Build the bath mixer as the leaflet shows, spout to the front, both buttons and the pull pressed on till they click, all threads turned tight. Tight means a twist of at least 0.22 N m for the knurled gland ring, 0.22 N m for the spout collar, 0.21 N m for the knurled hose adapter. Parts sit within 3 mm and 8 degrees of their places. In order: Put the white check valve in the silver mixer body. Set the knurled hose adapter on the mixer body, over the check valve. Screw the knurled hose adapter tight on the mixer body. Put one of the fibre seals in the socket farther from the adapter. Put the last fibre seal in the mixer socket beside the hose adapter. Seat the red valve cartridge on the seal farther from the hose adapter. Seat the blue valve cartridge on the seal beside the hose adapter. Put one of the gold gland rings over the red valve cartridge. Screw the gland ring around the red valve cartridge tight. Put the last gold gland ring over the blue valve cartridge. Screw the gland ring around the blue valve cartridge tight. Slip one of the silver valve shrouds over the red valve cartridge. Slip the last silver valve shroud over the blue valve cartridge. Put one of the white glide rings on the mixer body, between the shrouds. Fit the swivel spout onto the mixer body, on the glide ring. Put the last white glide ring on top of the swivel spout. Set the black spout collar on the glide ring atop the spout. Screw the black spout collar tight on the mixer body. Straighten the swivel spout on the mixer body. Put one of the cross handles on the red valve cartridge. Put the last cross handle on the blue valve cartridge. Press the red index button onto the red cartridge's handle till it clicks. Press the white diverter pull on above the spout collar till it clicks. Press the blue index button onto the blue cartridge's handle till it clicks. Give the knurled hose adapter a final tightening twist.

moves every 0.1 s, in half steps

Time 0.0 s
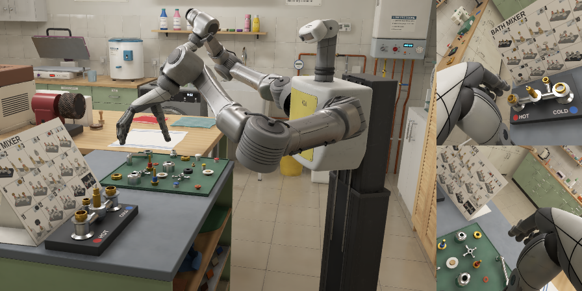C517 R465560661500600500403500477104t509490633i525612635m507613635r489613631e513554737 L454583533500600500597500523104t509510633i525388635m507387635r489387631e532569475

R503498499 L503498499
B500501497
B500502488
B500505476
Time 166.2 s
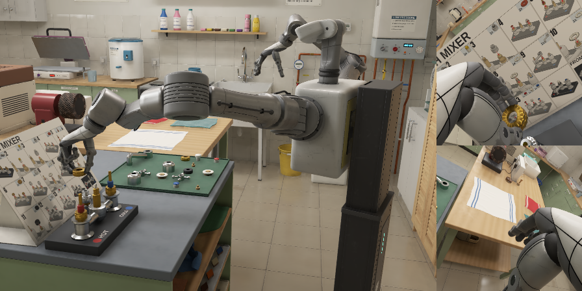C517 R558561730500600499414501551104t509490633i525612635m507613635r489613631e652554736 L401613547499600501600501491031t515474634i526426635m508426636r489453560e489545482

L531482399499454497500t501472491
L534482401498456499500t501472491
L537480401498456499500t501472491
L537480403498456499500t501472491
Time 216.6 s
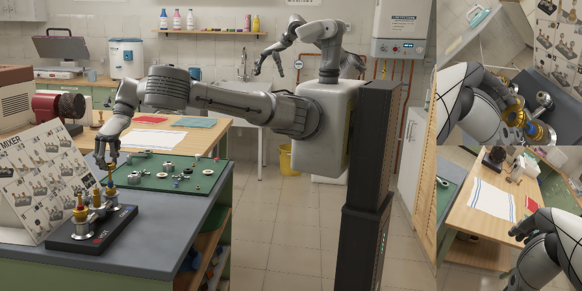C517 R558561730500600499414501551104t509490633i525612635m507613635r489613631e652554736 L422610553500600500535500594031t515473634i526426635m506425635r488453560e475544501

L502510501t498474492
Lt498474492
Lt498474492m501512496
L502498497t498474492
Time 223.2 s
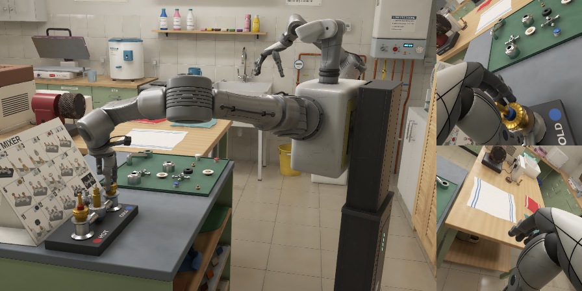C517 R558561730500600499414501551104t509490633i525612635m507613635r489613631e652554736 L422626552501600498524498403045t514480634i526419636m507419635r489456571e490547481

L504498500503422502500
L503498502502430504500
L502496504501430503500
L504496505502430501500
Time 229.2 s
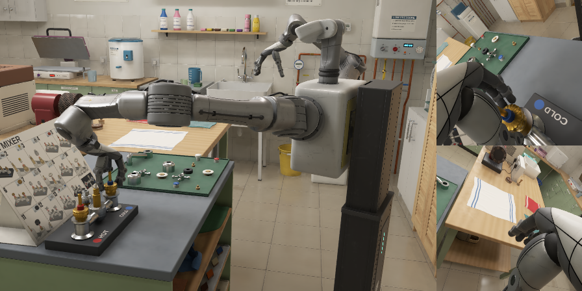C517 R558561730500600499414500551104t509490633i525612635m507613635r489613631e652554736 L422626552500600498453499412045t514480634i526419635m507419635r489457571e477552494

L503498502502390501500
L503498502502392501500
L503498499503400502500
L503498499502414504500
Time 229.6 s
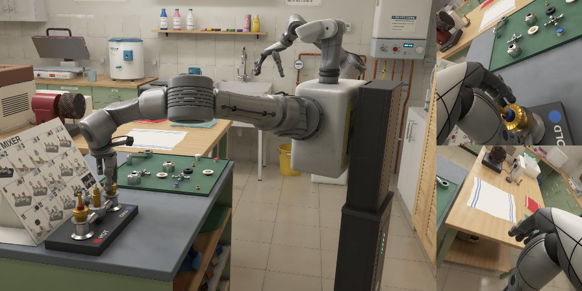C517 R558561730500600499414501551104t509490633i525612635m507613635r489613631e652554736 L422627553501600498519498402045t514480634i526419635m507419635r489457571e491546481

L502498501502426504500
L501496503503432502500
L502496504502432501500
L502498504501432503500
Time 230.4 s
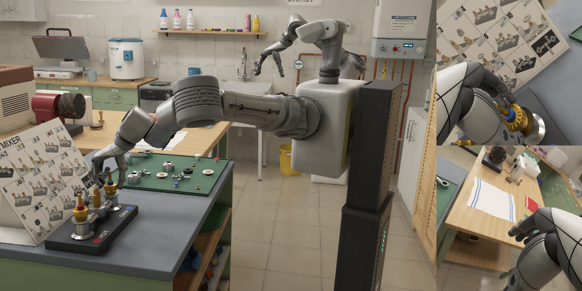C517 R558561730500600499414500551104t509490633i525612635m507613635r489613631e652554736 L422626553501600500599499486045t514480634i526419635m507419635r489457571e495547477

L497498501499388502500
L500498500500388500500
L500498500498390499500i500501500m500501500e426512579
L501500498497388498500t500497500i500504500m500504500
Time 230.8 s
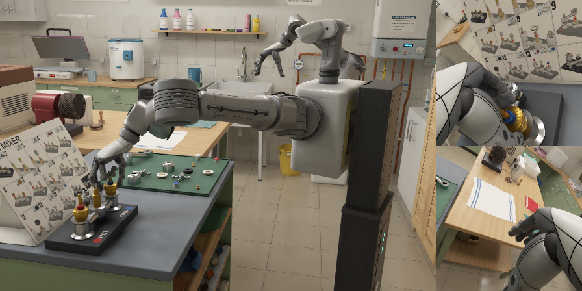C517 R558561730500600499414500551104t509490633i525612635m507613635r489613631e652554736 L421626553500600502577499564045t514480634i526419635m507419635r489457571e482550489

L501498498497388498500t501496500i500505500m500505500
L503498499497414498500t501496500i500505500m500505500
L503498499497452498500t500501500i500505500m500505500
L504498498498482499500i500505500m500501500
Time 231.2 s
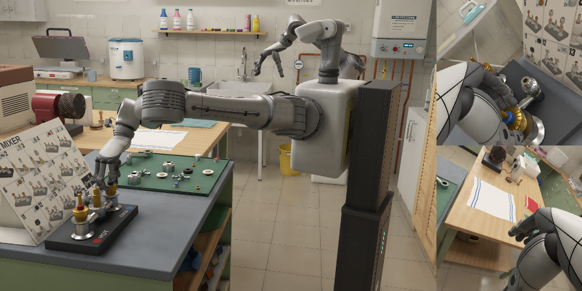C517 R558561730500600499414501551104t509490633i525612635m507613635r489613631e652554736 L421626553499600500535500594037t514478634i526426636m507424636r489457571e473552501

Li500505500
Li500506500
Lt501491499i499504499m500505498
Lt502477495i498510497m500512496r500500497
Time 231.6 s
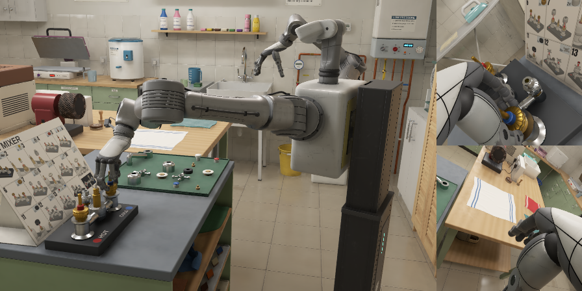C517 R558561730500600499414500551104t509490633i525612635m507613635r489613631e652554736 L421626553500600500535500594033t514477634i526428636m507425635r489457571e472552502

Lt503466490i497516494m499517494
Lt502473492i498514495m499514495r500500497
L503500499t501477494i498513496r500500497
L503500499500516500500t502474492i498514495m500515494r500500497
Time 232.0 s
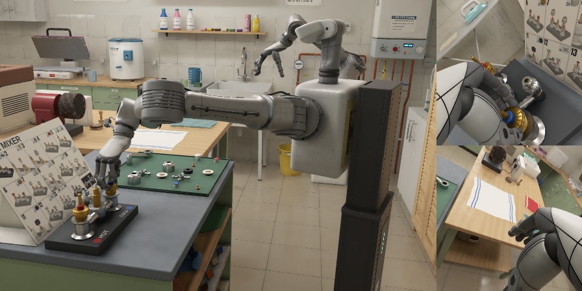C517 R558561730500600499414500551104t509490633i525612635m507613635r489613631e652554736 L421626553500600500535500594031t515474634i526429635m506426635r489456567e472552502

L503500499500558500500t502470490i498516495m500516494r500500497e522490467
L504500500500594500500t502469489m500517493r500499497
L504502500500610500500t502469489r500499497
L504502498500612500500t502469489r500499497
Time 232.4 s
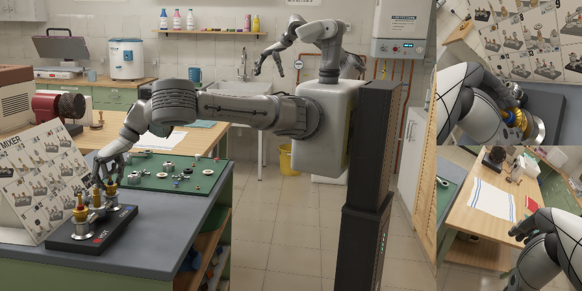C517 R558561730500600499414500551104t509490633i525612635m507613635r489613631e652554736 L421626554500600500586500551030t515474633i527430635m506426635r489455563e480550491

L505500499500612500500t502469490i497515495
L505502499502614501500t502469490r500499498
L505502496503614499500t502469489
L505500496503606499500t502469489r500498499
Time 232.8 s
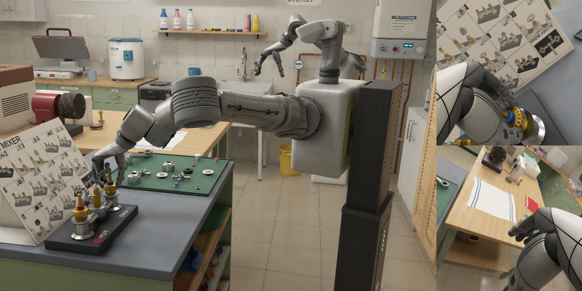C517 R558561730500600499414500551104t509490633i525612635m507613635r489613631e652554736 L422626554501600499596499471030t515474633i526430635m507426635r489454560e494548478

L505502496502590501500t502469490
L503502495502578501500t502469490
L501502494500572500500t502469489
L501502494500568500500t502469489e486488515
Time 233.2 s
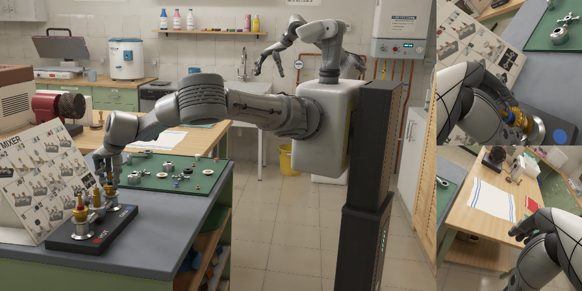C517 R558561730500600499414500551104t509490633i525612635m507613635r489613631e652554736 L422626554500600499569499428030t515474633i526430635m507426635r489453560e497546475

L501502494500568500500t501469489
L500502493500570500500t501469489
L500502493499578497500t501469490
L500502493499590497500t501469490e448528539
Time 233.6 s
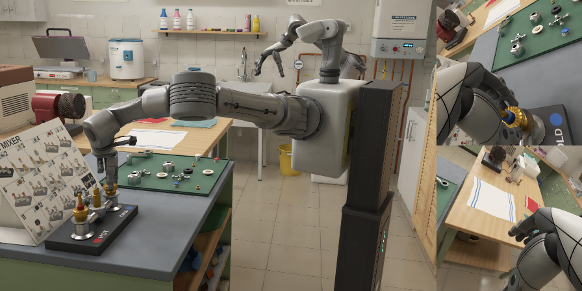C517 R558561730500600499414500551104t509490633i525612635m507613635r489613631e652554736 L423626553500600499515499401030t515474633i527429635m507426635r489453560e492545480

L500502496501600498500t501470490
L499502495501608498500t501470490
L498502496500610500500t501469490
L498502496500612500500t501470490e433532583
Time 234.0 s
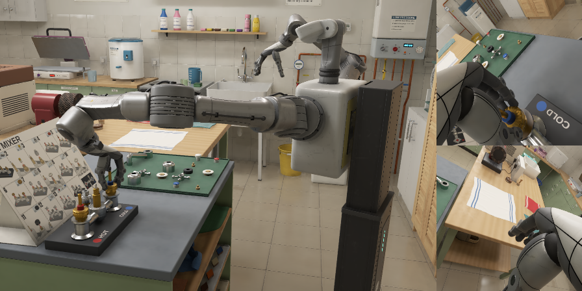C517 R558561730500600499414500551104t509490633i525612635m507613635r489613631e652554736 L423626553500600501440500420030t515474633i527429635m507426635r489453560e479553492

L498502496498612499500t501470490
L497502498497612501500t500471491i497515495e447518587
L498500499497588501500t500486496i498507498m500508497
L498500499498552499500t500501500i500501500m500501500
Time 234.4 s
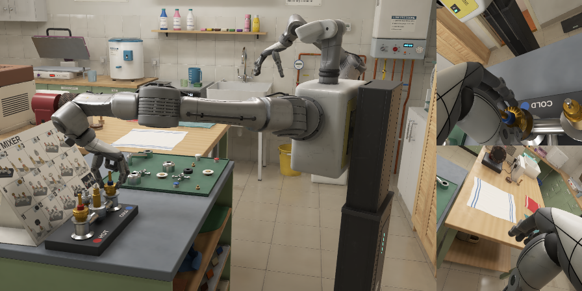C517 R558561730500600499414501551104t509490633i525612635m507613635r489613631e652554736 L422626552500600500403500476031t515474633i526429635m507426635r489453560e469556507

L500500500498524499500i500499500m500499500
L501500498
Lt500501500i500500499m500499500
Li500499500m500499500
Lt499505500i500495500m500495500r500501501
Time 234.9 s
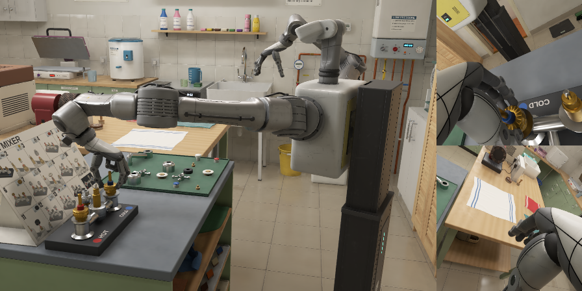C517 R558561730500600499414500551104t509490633i525612635m507613635r489613631e652554736 L422626552500600500401500483035t514476633i527427635m507423635r489453560e468557509

Lt499506500i499491500m500493500r500502505
Lt499503500i499491500m500495500r500503507
L503498499500492500500i499496500m500499500r500503507
L503498499500454500500m500502500r500501506e512492479
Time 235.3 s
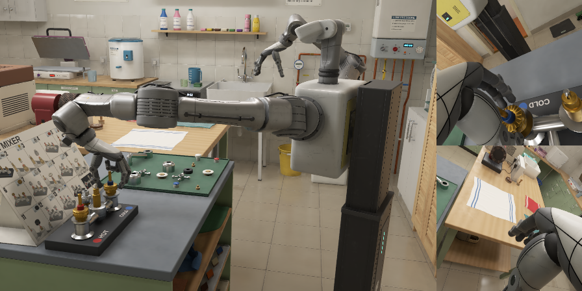C517 R558561730500600499414500551104t509490633i525612635m507613635r489613631e652554736 L422626552500600499402500481047t513481634i526417635m507417635r489456567e468557509

L503500499502414501500i500501500
L504498498502392501500i500501500m500501500
L504496498502388501500r500500501e553472424
L503496499502386501500
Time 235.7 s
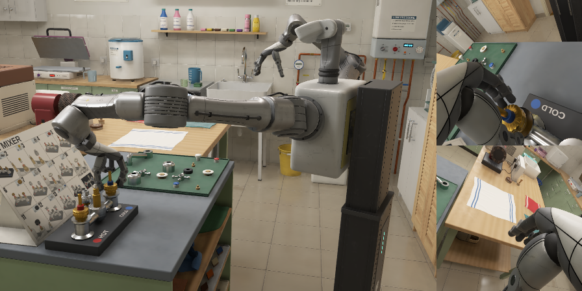C517 R558561730500600499414500551104t509490633i525612635m507613635r489613631e652554736 L422627553500600499439499421045t514480634i526418635m507419635r489456571e476553495

L503496502502388501500
L502498501502392501500
L503498499502396501500
L503498499503408502500
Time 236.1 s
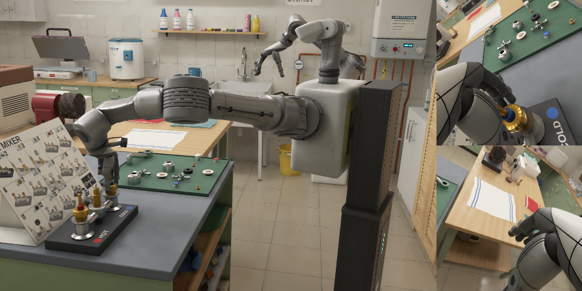C517 R558561730500600499414501551104t509490633i525612635m507613635r489613631e652554736 L422627553501600498514498401045t514480634i526419635m507419635r489457571e490547481

L502496501502422504500
L501496503502432504500
L502498504502434504500
L503498502502432501500
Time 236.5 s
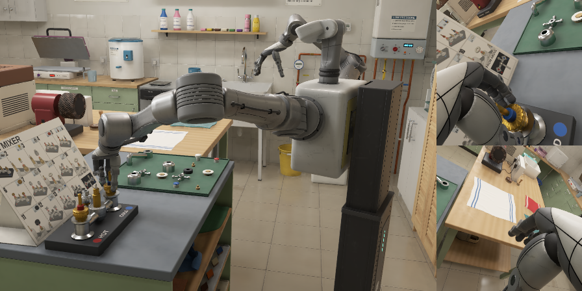C517 R558561730500600499414501551104t509490633i525612635m507613635r489613631e652554736 L422627553501600499563498422045t514480634i526419635m507419635r489457571e496545476

L503498502502430501500
L502498501501424503500
L499498502501408503500e475506518
L497498501501396503500
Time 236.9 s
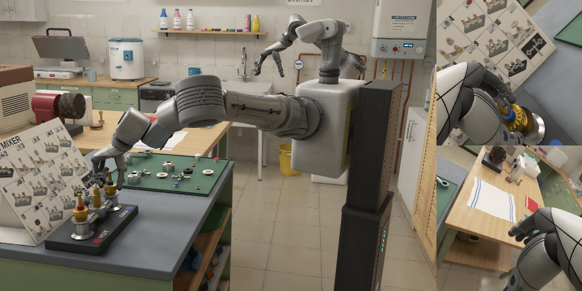C517 R558561730500600499414500551104t509490633i525612635m507613635r489613631e652554736 L422627553501600500595499470045t514480634i526419635m507419635r489457571e495547476

L496496502501390503500
L499500502500388500500
L500500500498388499500e426514577
L501498498497388498500t500498500i500502500m500503500
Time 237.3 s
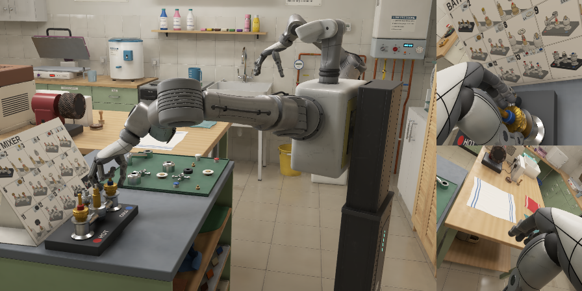C517 R558561730500600499414500551104t509490633i525612635m507613635r489613631e652554736 L421627553500600502586499550045t514480634i526419635m507419635r489457571e482550488

L501496498497388498500t501496501i500504500m500505500
L503498499497404498500i500504500m500505500e447510576
L503498499497442498500t501496500i500504500m500505500
L504498498498474499500t501495500i500504500m500502500
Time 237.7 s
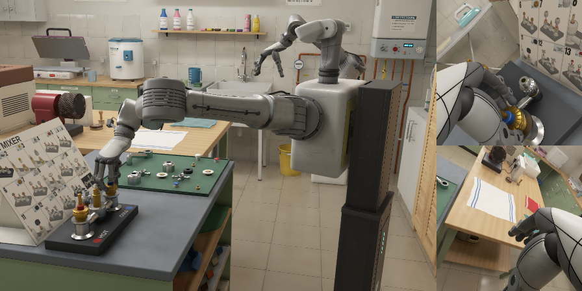C517 R558561730500600499414501551104t509490633i525612635m507613635r489613631e652554736 L421626553499600501538500593038t514477634i526423635m507423636r489457571e473551501

Lt500499500i500504501m500500499
L504498498498498499500i500504500m500500499
Li500505500
Lt501488498i499505499m500505499
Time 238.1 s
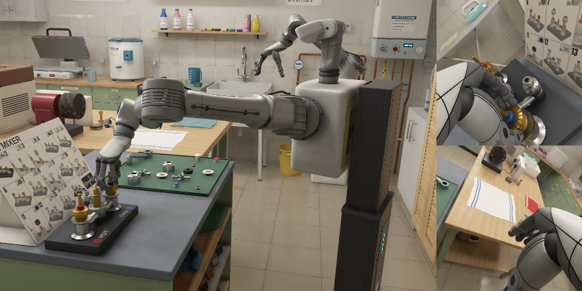C517 R558561730500600499414500551104t509490633i525612635m507613635r489613631e652554736 L421626553500600500534500594036t514477634i526427636m507423635r489457571e472552502

Lt502475494i498511497m500511497r500500497
Lt503473492i498512496m500512496
Lt503472492i498514496m500513496r500500497
L501500498500502500500t503472492r500500497
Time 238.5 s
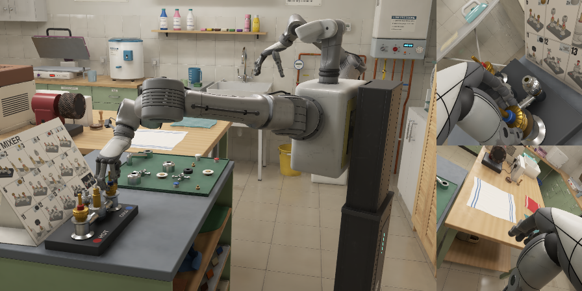C517 R558561730500600499414500551104t509490633i525612635m507613635r489613631e652554736 L421626553500600500534500594032t514474634i526427636m507425635r489457568e472552503

L500500500500536500500t502472492r500500497
L500500500500578500500t502472492r500500497
L503500499502602501500t503469490i498516495m499515495r500499497
L503500499503608499500t503465488i498517495m499516494r500499497e560488424
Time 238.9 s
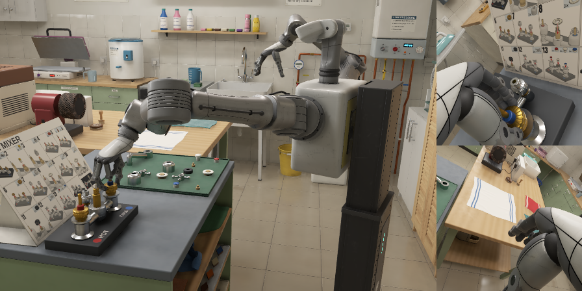C517 R558561730500600499414500551104t509490633i525612635m507613635r489613631e652554736 L422626553500600499566500575032t514474634i526427636m507425635r489456565e478551493

L503500499502610501500t504464487i498518494m499517494r500499497
L503500499502610501500t504464487m500516494r500499498
L503500499502608501500t504464487
L504500498502608501500t503464487r500498499
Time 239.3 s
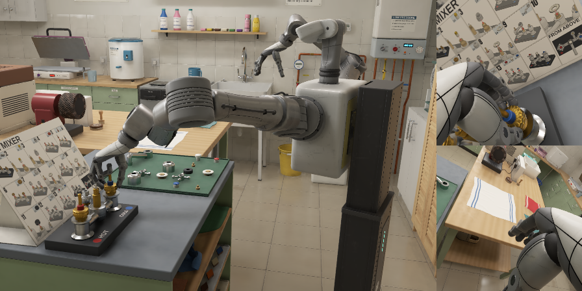C517 R558561730500600499414500551104t509490633i525612635m507613635r489613631e652554736 L422626554501600499600499494031t514474634i527428635m506426635r489455561e492548479

L504500498502598501500t503464487
L504500498503584499500t503464487
L504500498503576499500t503465487
L502500497503572499500t503465487
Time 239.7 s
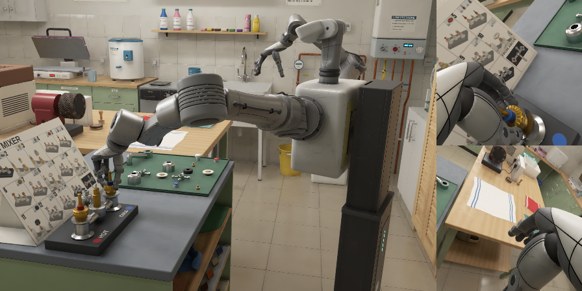C517 R558561730500600499414500551104t509490633i525612635m507613635r489613631e652554736 L422627553501600499580499440031t515474634i527427635m506426635r489453560e497546475

L502500497500568500500t503465487
L502500497500568500500t503465487i496519494e475494522
L502502497500572500500t503465487
L502500497500580500500t503465487
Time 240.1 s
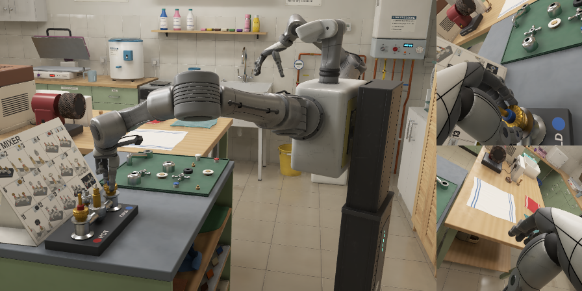C517 R558561730500600499414500551104t509490633i525612635m507613635r489613631e652554736 L422627553500600500540500408031t515473634i526427635m506425635r489453560e493545479

L502500497499588497500t503465487
L501500498499598497500t503465488
L501500498499606497500t503465488
L501500498498608499500t503465487
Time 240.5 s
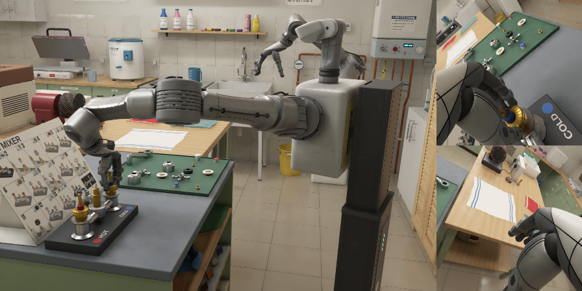C517 R558561730500600499414500551104t509490633i525612635m507613635r489613631e652554736 L423626553499600500464500407031t515473634i525427636m506425635r489453560e482550489

L501500498498610499500t503465487
L499500497498610499500t503465487
L499500497497608498500t503465487e446518589
L501500498496608500500t502465488
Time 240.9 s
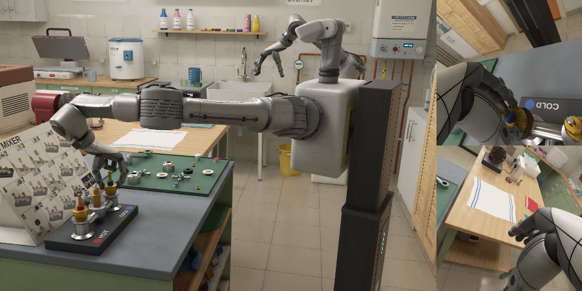C517 R558561730500600499414500551104t509490633i525612635m507613635r489613631e652554736 L422627552500600501408500462031t515473634i525427636m506425635r489453560e470556505

L501500498496608500500t502465488e470508566
L499500497497608501500t502465487i498519494
L498500499497598501500t501476493i499513496m500511496
L500500500497564501500t500494499i499503499m500503499
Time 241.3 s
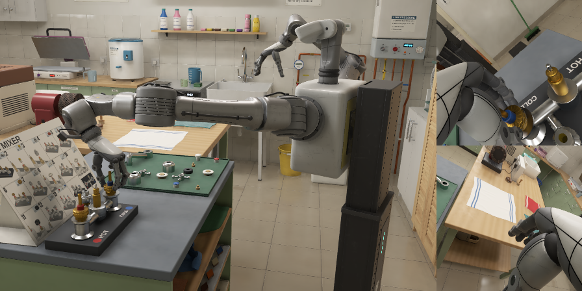C517 R558561730500600499414500551104t509490633i525612635m507613635r489613631e652554736 L422627553500600501407500537031t515474634i526427636m506425635r489453560e466558514

L501500498497532501500t500501500i499500500m500499500
L501500498497512501500i499499500
Lt500500499
Li500499500m500499500
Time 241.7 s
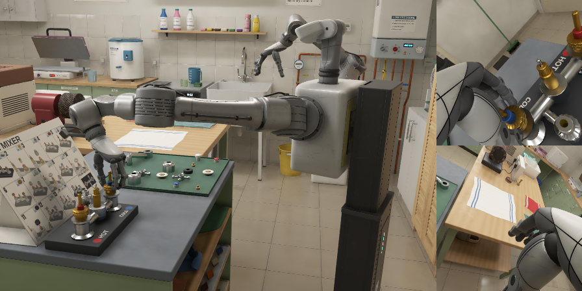C517 R558561730500600499414500551104t509490633i525612635m507613635r489613631e652554736 L422627553500600500413500550036t514476634i525425636m506423635r489453560e465558515

Lt500503500i500497500m500497500
Lt499507500i500493500m500492500r500502504
Lt499506500r500501506
Lt500502500i500497500m500497500r500501506
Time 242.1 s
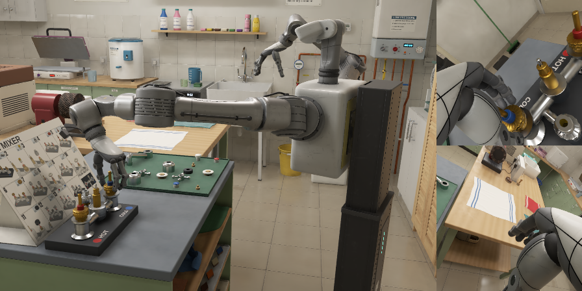C517 R558561730500600499414500551104t509490633i525612635m507613635r489613631e652554736 L422627553500600500413500550048t513481634i525419636m506417635r489455564e465558515

L502500497t500499500m500501500r500501506
Lt500498500m501503500
Lr500501503
Lm500501500r500501502
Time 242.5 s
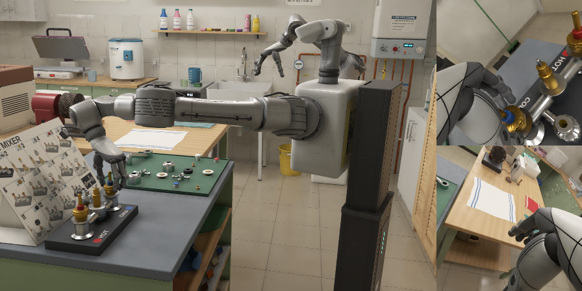C517 R558561730500600499414500551104t509490633i525612635m507613635r489613631e652554736 L422627552500600500413500550045t514480634i525418636m507419635r489456570e465558515

hold
L503498499500472500500e499494506
L503498499500432500500
L504498498500408500500
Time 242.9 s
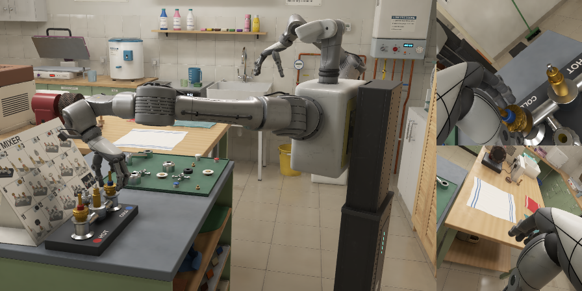C517 R558561730500600499414500551104t509490633i525612635m507613635r489613631e652554736 L422627553500600499402500520045t514480634i525418636m507419635r489457571e466557514

L505500496500402500500
L502498497502402501500e520490459
L504498498502400501500
L505496499502400501500
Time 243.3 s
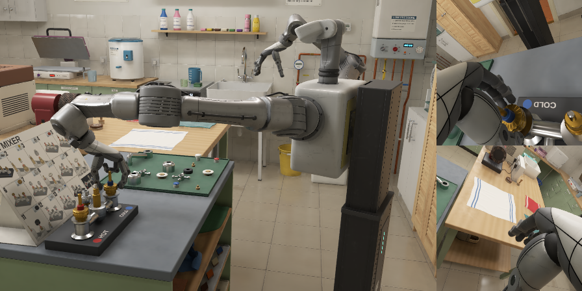C517 R558561730500600499414501551104t509490633i525612635m507613635r489613631e652554736 L422627552500600499414499449045t514480634i525418636m507419635r489457571e470555505

L505496499503402499500
L503496499503402499500e549474434
L503498499502400501500
L502498501503400502500
